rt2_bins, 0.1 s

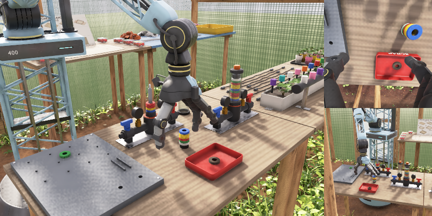R 811 346 85, 1 0 -100, -27 96 0, 122, tips 0 -75 176, 30 124 157, 0 70 178, -30 125 157. Camera 1447 -20 459, -83 41 -37, 45 89 -2

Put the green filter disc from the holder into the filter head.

0 119 112 134 128 128 128 78 128 130 128 128 128 128 128 125 128 128 128 128
